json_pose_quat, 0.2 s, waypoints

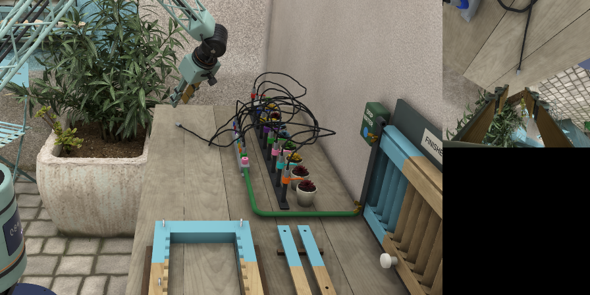R 646 483 125, -34 48 -81, -78 -63 -5, 46. Base. Camera 659 -1164 756, 9 89 -45, 100 -7 5
{"arm": {"position": [0.646, 0.483, 0.125], "rotation": [0.155, -0.862, 0.402, 0.267], "gripper": 0.046}, "base": [0.000, 0.000, 0.000]}

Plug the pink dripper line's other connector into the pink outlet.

{"arm": {"position": [0.646, 0.491, 0.077], "rotation": [0.179, -0.828, 0.420, 0.326], "gripper": 0.056}, "base": [-0.001, 0.000, 0.000]}
